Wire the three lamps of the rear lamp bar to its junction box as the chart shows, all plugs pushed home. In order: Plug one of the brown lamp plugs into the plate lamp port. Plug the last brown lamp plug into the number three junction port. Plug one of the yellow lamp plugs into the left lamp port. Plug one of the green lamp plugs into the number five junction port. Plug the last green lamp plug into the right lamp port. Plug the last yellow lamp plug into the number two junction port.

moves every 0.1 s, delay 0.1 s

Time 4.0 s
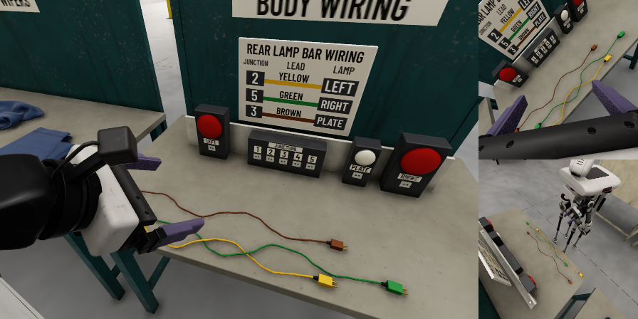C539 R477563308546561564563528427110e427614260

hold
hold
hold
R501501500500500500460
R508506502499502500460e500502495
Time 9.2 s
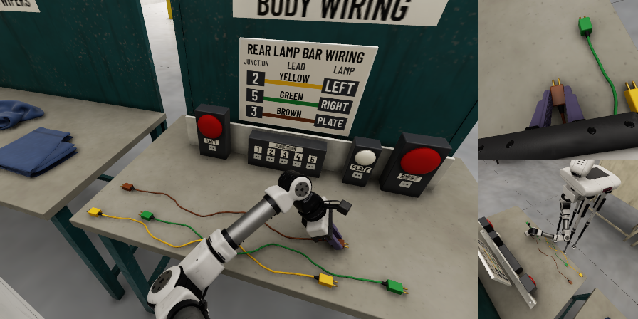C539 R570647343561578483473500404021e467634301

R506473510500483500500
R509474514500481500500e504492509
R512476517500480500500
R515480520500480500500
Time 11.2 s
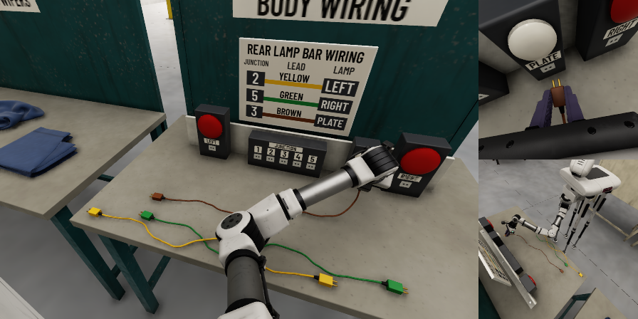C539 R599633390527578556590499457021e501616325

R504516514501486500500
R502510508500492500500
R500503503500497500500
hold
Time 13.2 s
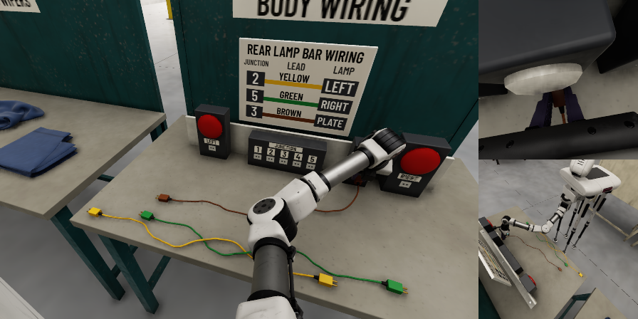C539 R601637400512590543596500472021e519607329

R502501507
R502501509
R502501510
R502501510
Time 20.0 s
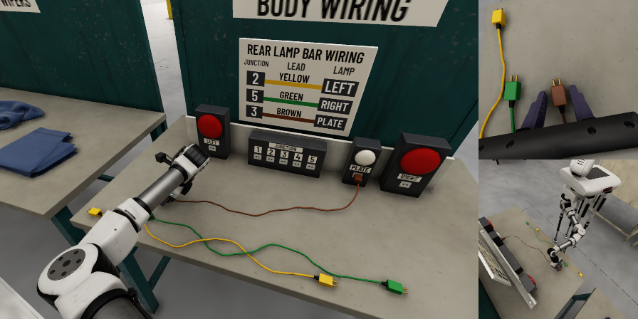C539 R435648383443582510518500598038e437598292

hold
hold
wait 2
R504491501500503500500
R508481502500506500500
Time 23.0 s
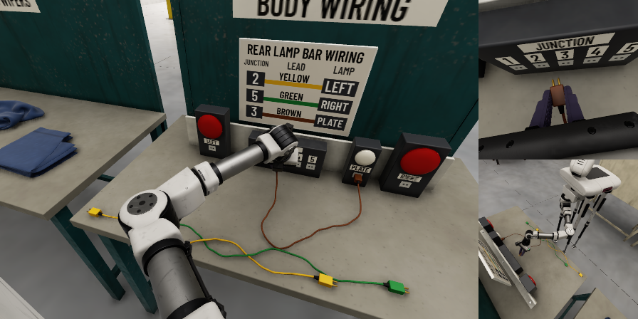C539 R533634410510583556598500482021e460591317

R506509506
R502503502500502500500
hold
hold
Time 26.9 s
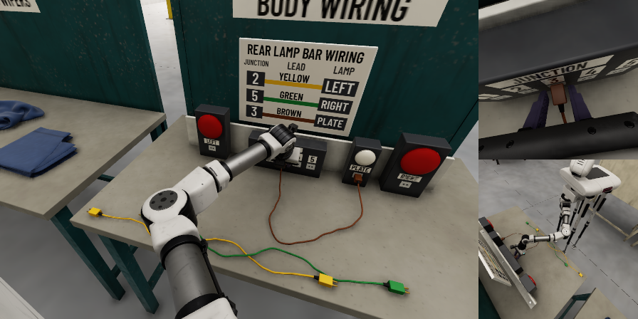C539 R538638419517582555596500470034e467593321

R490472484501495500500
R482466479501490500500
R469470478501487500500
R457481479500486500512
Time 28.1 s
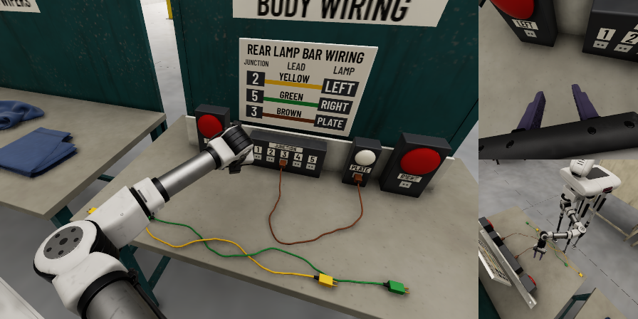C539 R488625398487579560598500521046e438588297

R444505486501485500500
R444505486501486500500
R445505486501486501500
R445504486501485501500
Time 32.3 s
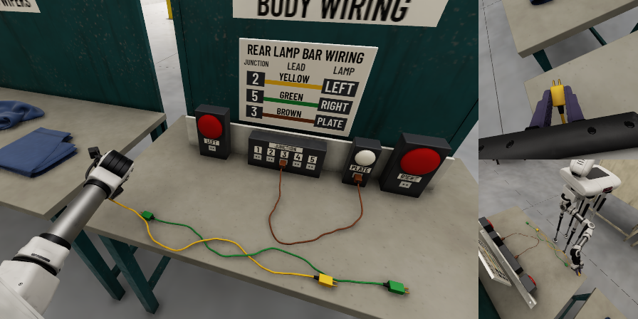C539 R393632375442574535552501585021e423593265

R542488530500521499500e502493510
R543493531500520500500e504498514
R543496531500520500500e505500515
R545499530500520500500e506500517
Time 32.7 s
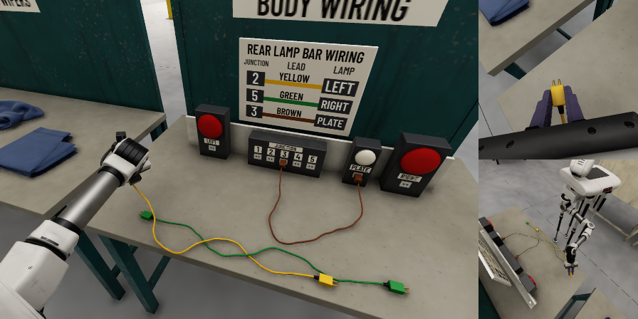C539 R408627387453574548572500569021e424590269

R544499530500520499500
R544498530500520499500
R544498530501520499500
R544498530501520500500
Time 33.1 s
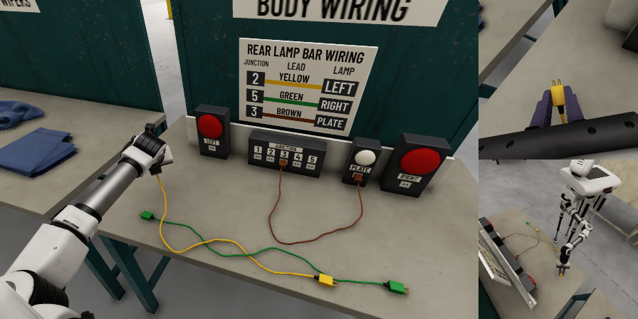C539 R428627402472575560591500542021e427590277

R544499529500521500500
R544500529500521500500
R543501529501520500500
R542505530501520500500
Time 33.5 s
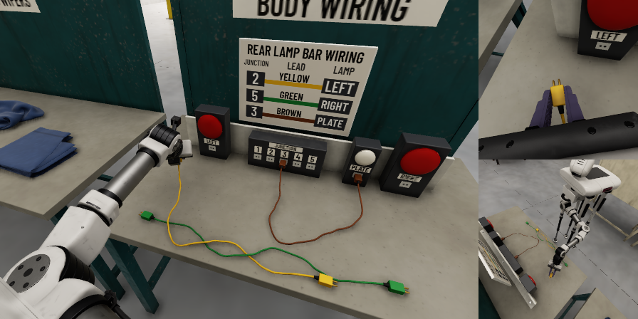C539 R444627413488575565599500517021e432590286

R540509531500520499500
R535517531500519499500
R529523529500518500500
R521522523501515500500
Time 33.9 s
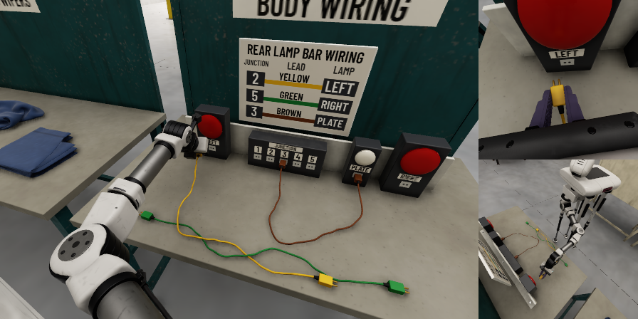C539 R462632427510575565599499485021e440593299

R513516516501511500500
R505509508
hold
hold
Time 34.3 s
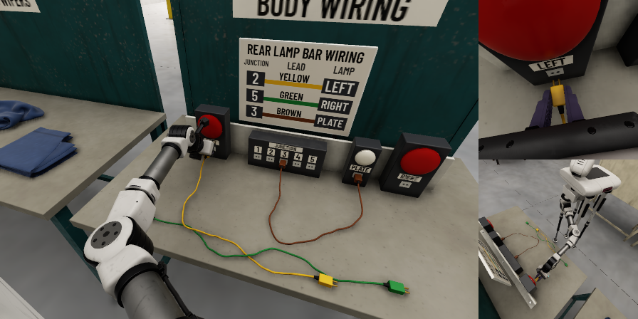C539 R467638433519574564596500473021e448597306

hold
R500500501
R501500502500501500500
R502499503
R502500504
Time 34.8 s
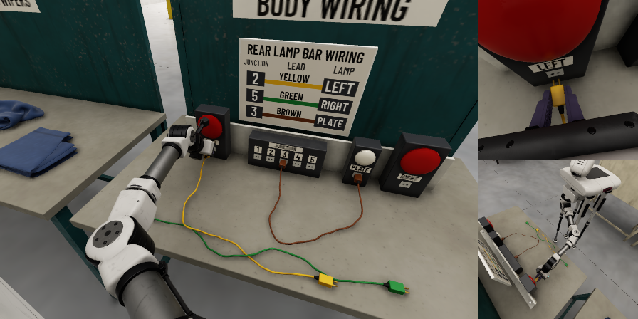C539 R467638434519574564596500472021e448597306

R501499504500500501500
R501499504
R501500504
R502500505
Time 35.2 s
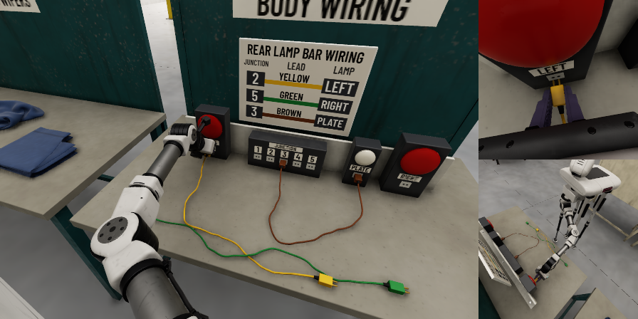C539 R468638436518575564596500472021e450596308

R502500506
R502500506
R502500505
R502500506
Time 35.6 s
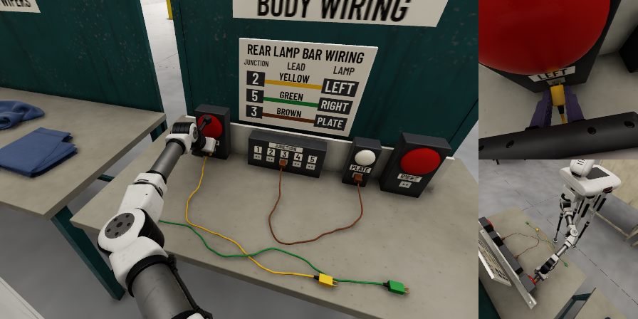C539 R468638438519575564596500472021e452596310

R502500507
R502500508
R502500509
R503500510
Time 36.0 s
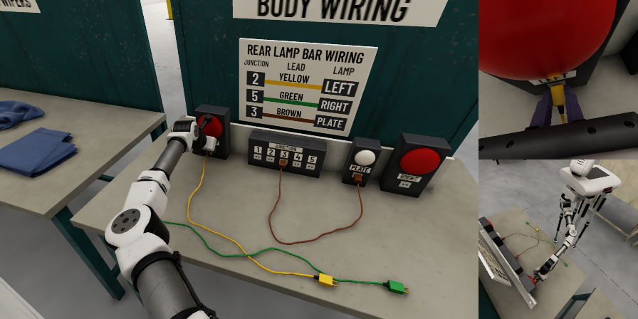C539 R469638439519575563596500471021e454596312

R503500510502500500500
R500501501500500500500
R500501501501500500500
hold
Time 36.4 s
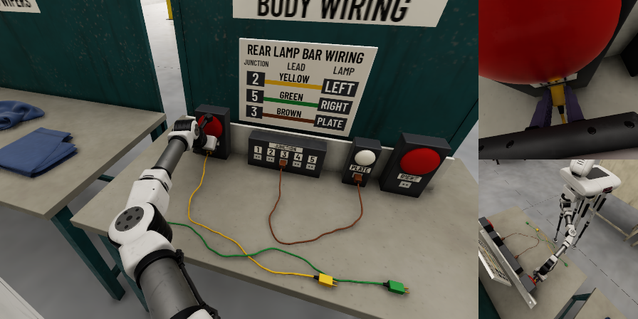C539 R469638440519576563596500471021e455595313

hold
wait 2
R500500500501500500500
R500500499
hold
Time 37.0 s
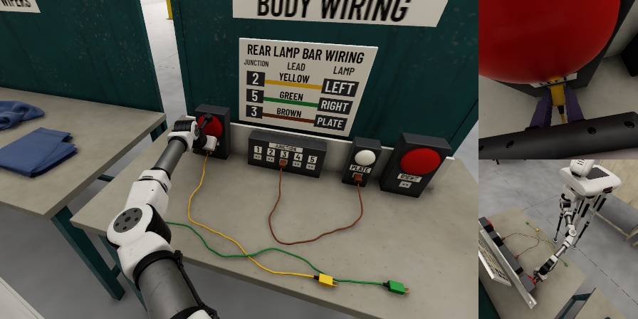C539 R469638440519575564596500471021e455595312

hold
R500500499500500500514
R500500499500500500513
hold
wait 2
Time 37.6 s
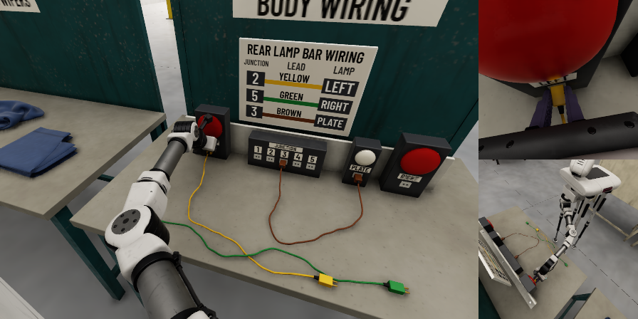C539 R469638440519574564596500471025e454596312

hold
R499499499
R498492495
R497483491500499500500
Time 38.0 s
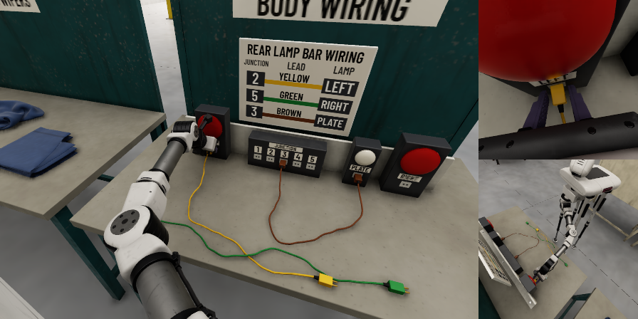C539 R469638439519574564596500471034e454596311

R494475485499493500500
R490472480498486500500
R487475475498482500500
R484480471498481500526
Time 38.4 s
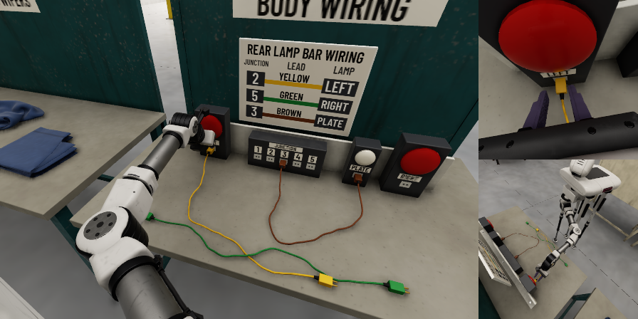C539 R466627432510575565599500485034e447591306

R482487467498481500500
R481492465498481500500
R480497465498481500500
R480500465498480500500
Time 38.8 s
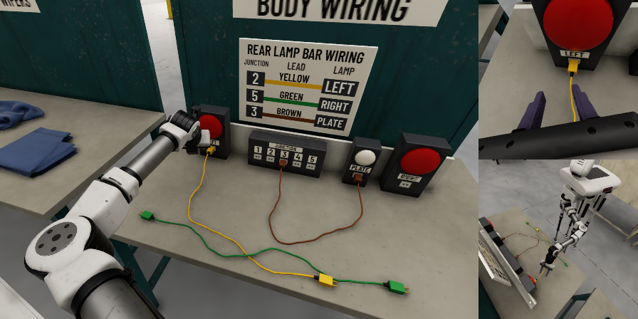C539 R459622418492576564599500512052e437584296

R480503464498480499500
R479503463497481499500
R479503463497481499500
R479503464498480500500
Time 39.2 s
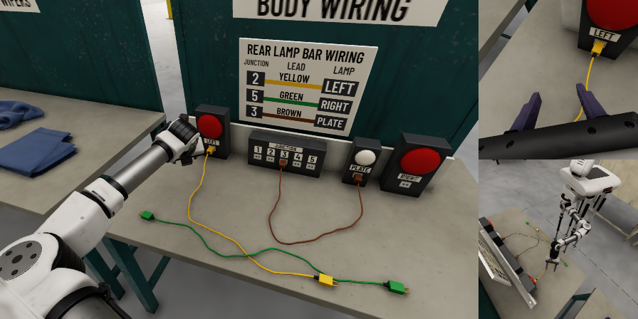C539 R450622403476578558592500539060e431582287

R480503464498480499500
R480503463498481499500
R480504463498481499500
R480507463498480499500
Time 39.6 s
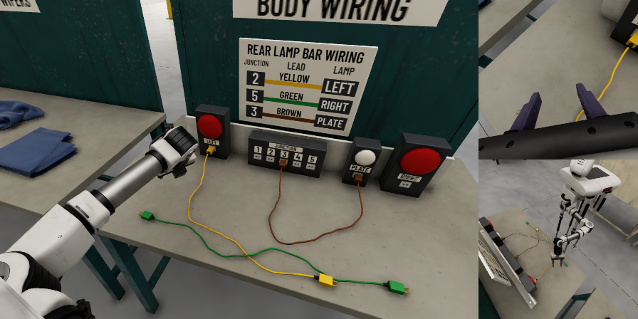C539 R442623387462579548578500563060e427581279

R481510464498480499500
R482513465498480499500
R483517467498481498500
R485520469498481498500
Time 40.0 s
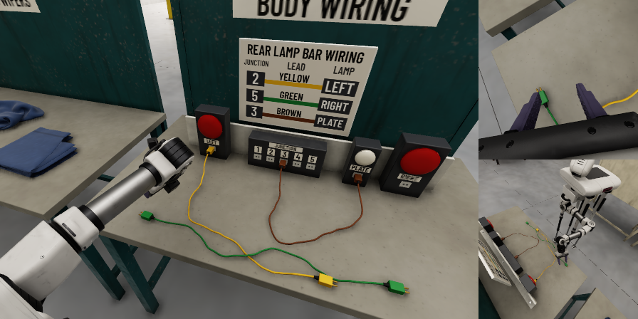C539 R435628372451581534557500582060e425582272

R488520476499484499500
R492517484499488500500
R496510492499494500500
R499503497
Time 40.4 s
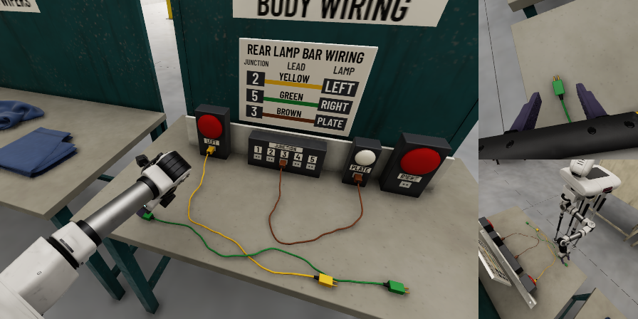C539 R430635363447582522539500592060e424586268

hold
hold
R495505503500499500478
R490512505500498500500
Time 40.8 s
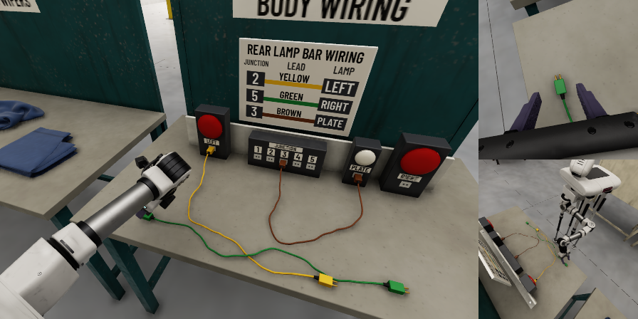C539 R430636363447582522538500592060e424587268

R488521506500497499500
R490527505500497500500
R494525503500498500500
R498519501
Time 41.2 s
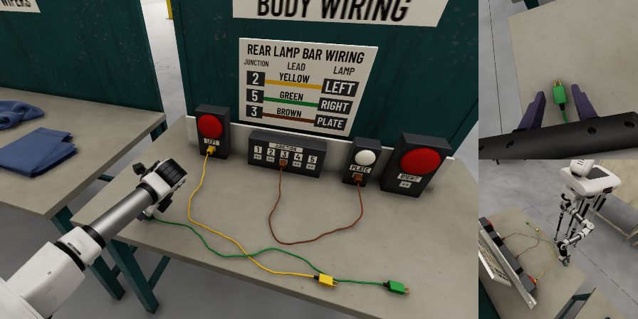C539 R426645365446582519534500594038e424591270

R500509500
hold
R500501500
R500501500500500500462
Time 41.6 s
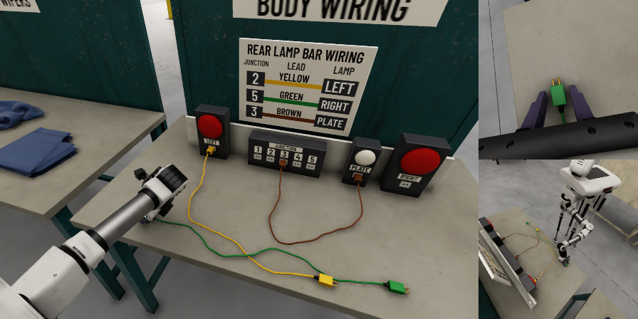C539 R425648365446582519534500594038e425593270

hold
hold
hold
hold
hold
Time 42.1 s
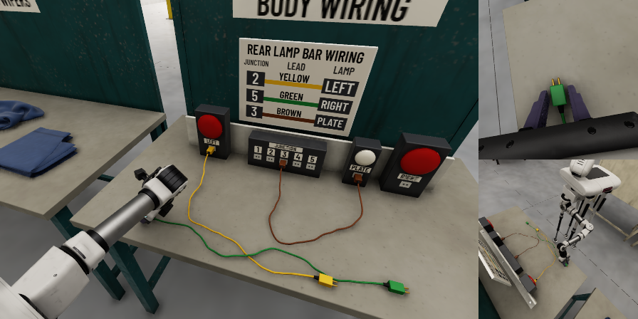C539 R425649365446582519534500594025e425593270

hold
hold
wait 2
R504491501500502500500
R510481502500505500500
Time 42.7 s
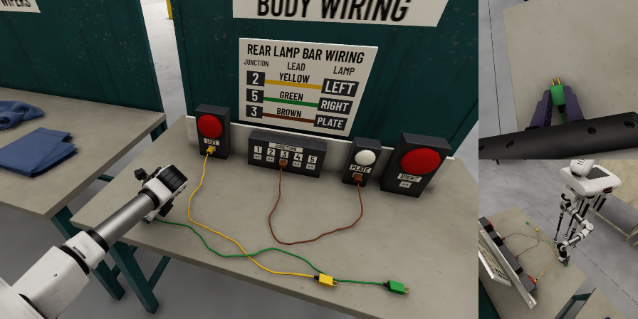C539 R425649365446582519534500594021e425593270

R519470505500509500500
R527464508500512500500
R537466510500515500500
R545472512500516500500
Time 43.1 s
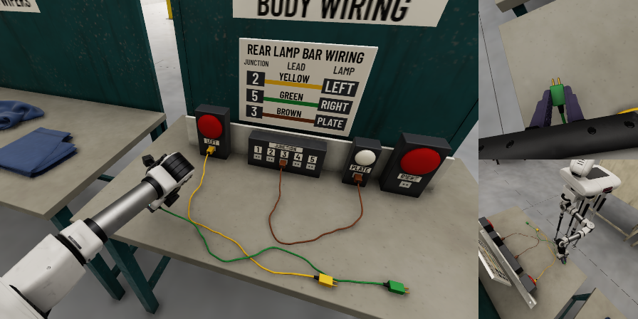C539 R435636368450582527547500588021e424588271

R552480513500517500500
R555488514500517500500
R556494514500517500500
R557497514500516499500
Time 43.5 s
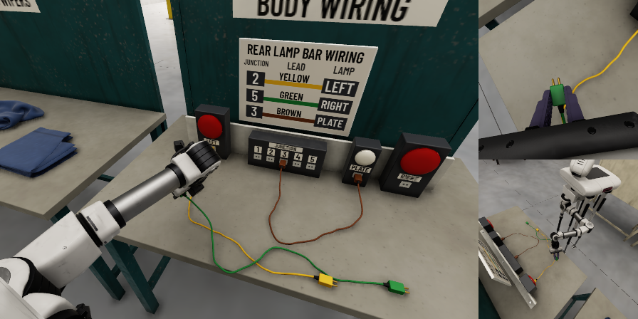C539 R456628374457582538567500574021e427583278

R557499514500516499500
R557499514501517500500
R557499513501517500500
R557499513500517500500
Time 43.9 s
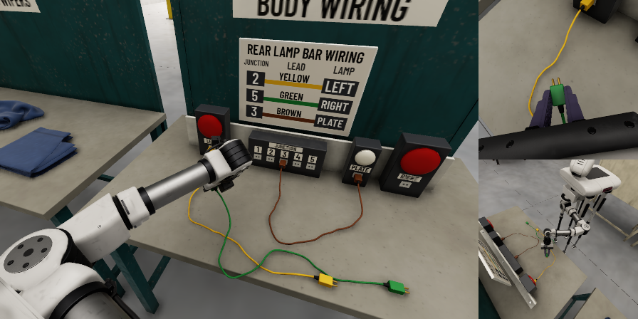C539 R480628380468582548583500556021e433583289

R557499513500517499500
R557499514500517499500
R557499513500516500500
R557499513500516500500
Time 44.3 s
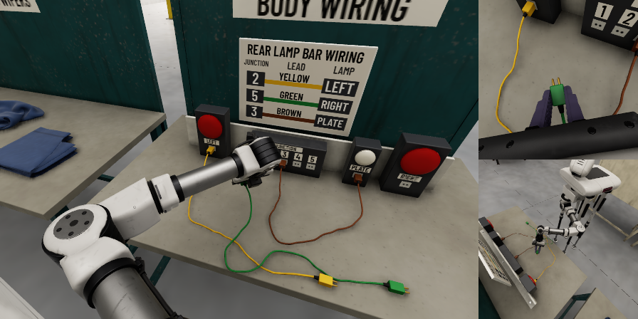C539 R501627386479582553593500537021e441583301

R557499513501517500500
R557499513501517499500
R558499513500517499500
R557501513500517499500
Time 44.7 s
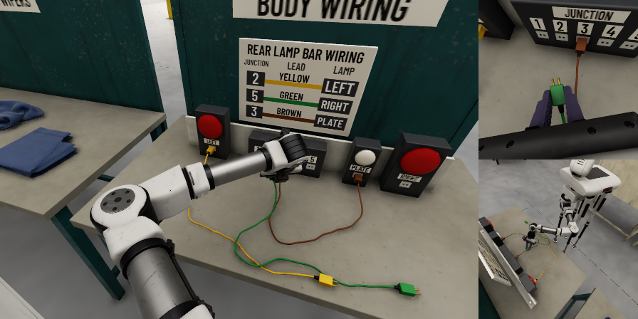C539 R525627391492582557599500514021e453583312

R556505515501517500500
R553511518501516500500
R546518521500515499500
R537524522500515499500
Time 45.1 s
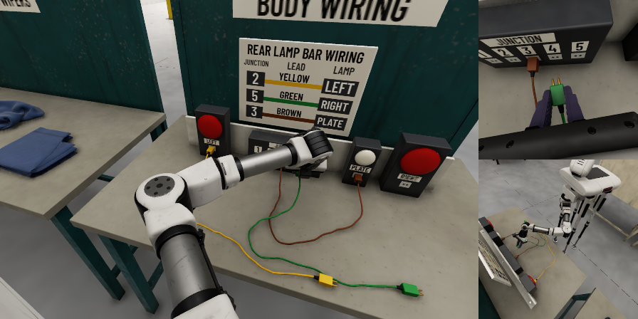C539 R551630399507582557599500487021e466584321

R525522518501512499500
R516517513501508500500
R507509507
hold
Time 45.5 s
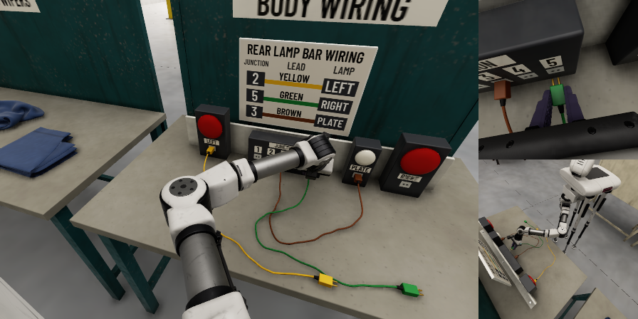C539 R561638406516582555596500473021e475589325

hold
hold
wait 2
R500500502
R501499504500501500500
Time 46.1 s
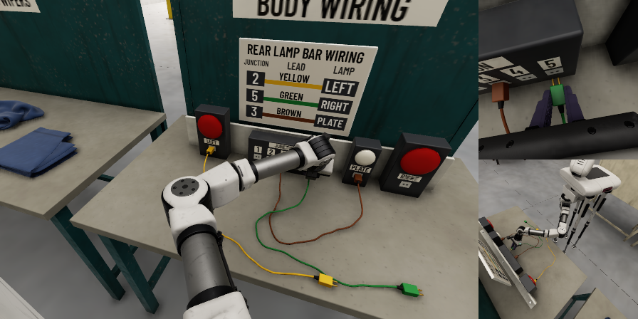C539 R561638407516582555596500473021e476589325

R502499504
R502499504499501500500
R502500505
R502500506
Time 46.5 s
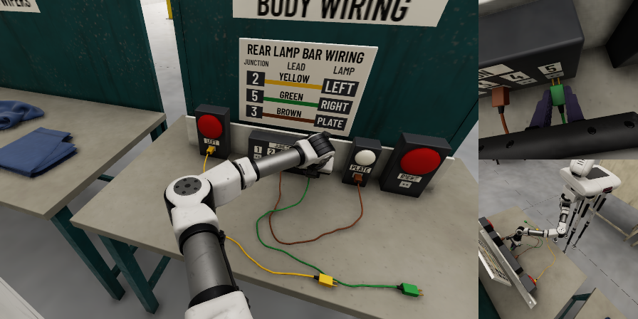C539 R561638408516582555596500471021e477589326

R502500506
R502499505
R501500506
R502500507
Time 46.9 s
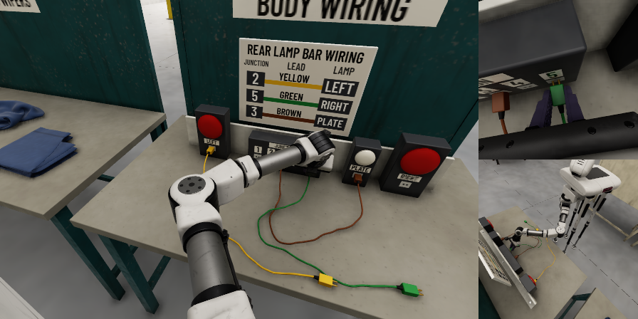C539 R562638410516582554596500471021e479589327

R502500507
R502500508
R502500510
R503500511502500499500
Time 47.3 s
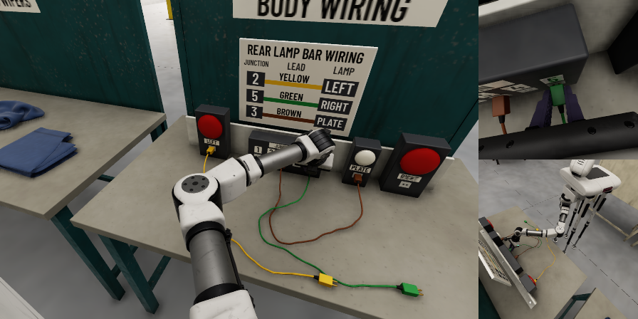C539 R563638412516583553596500471021e480589327

R502500510
R500501501501500500500
hold
hold
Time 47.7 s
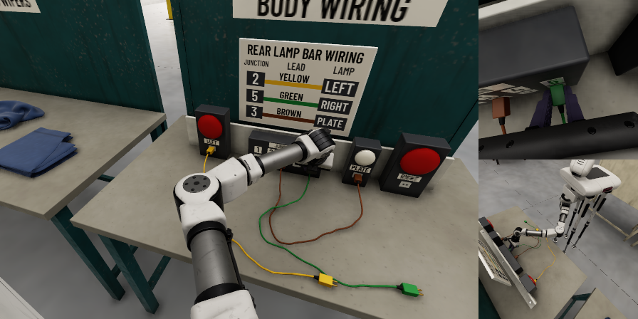C539 R563638412516583554596500471021e481589327

hold
hold
hold
R499500500501500499500
R499500499
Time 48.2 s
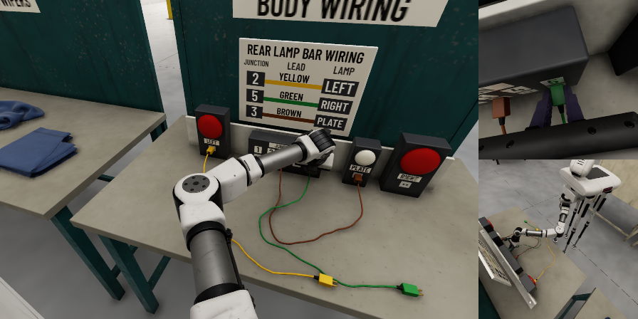C539 R563638412516583554596500471021e481589327

hold
hold
R499500499500500500515
R499500499500500500513
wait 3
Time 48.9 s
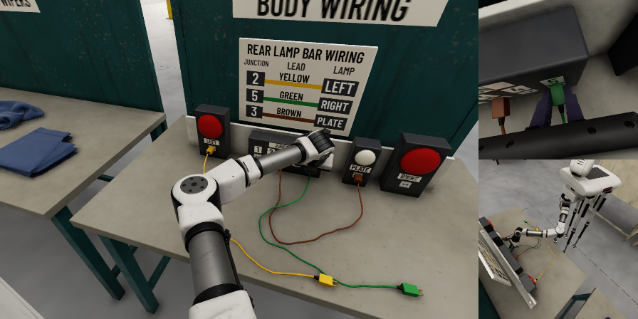C539 R563638412517582555596500471021e480589327

hold
R499496498
R498488493
R497477486500504500500
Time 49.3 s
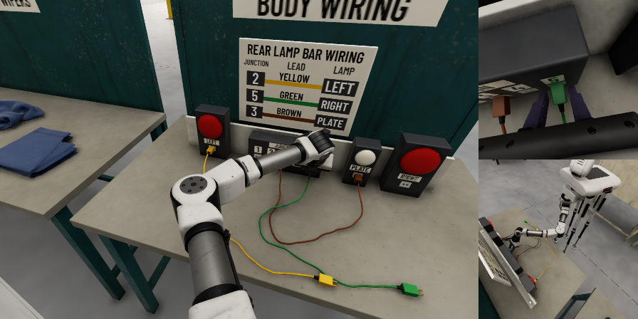C539 R562638412517582555596500471034e479589327

R499468478501511500500
R503469468501516500500
R509477459501518499500
R515487454501519499512
